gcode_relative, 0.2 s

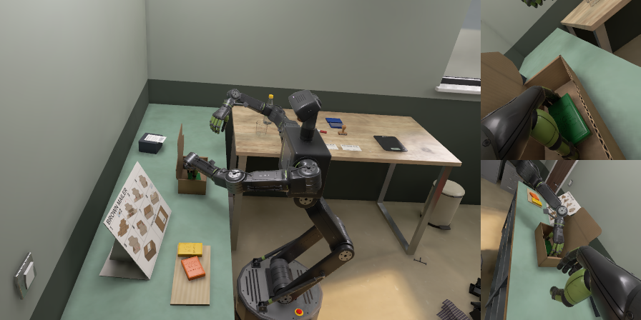R 404 -409 199, 11 14 -98, 56 81 18, 36, tips 15 21 124, 21 72 125, 4 72 125, -13 73 121, -28 75 110. L 540 -181 19, 1 -10 -99, -5 99 -10, 96, tips 15 15 122, 20 -98 126, 4 -97 126, -13 -96 122, -28 -106 100. Base. Camera 498 1510 1130, -10 -86 -50, -99 7 9

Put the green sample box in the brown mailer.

T1 G91 G1 X0.0 Y0.0 Z0.0 A0.0 B0.0 C0.0 S35.8
T2 M100 (thumb) 0.4 11.1 -3.1
T2 M100 (index) 0.6 -7.8 -0.8
T2 M100 (middle) -0.1 -4.7 -0.5
T2 M100 (ring) -0.3 -4.8 -0.3
T2 M100 (little) 0.0 -2.0 -1.0
